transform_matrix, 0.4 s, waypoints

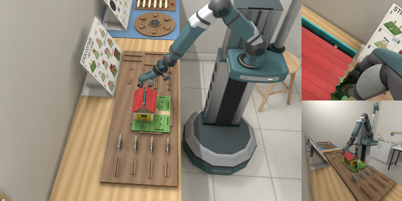R 201 -568 94, 20 -6 -98, -5 -100 5, 0, tips 15 39 124, 20 53 126, 4 54 125. Base. Camera 1255 -483 1258, -65 -3 -76, -6 100 1
matrix: 0.978 -0.048 0.202 0.201 -0.036 -0.997 -0.063 -0.568 0.204 0.054 -0.977 0.094; gripper: 0.000; thumb: 0.015 0.039 0.124; index: 0.020 0.053 0.126; middle: 0.004 0.054 0.125
base: 0.000 0.000 0.000

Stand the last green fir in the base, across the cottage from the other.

matrix: 0.979 -0.050 0.199 0.200 -0.038 -0.997 -0.064 -0.568 0.202 0.055 -0.978 0.090; thumb: 0.018 0.050 0.120; index: 0.020 0.044 0.123; middle: 0.004 0.051 0.123
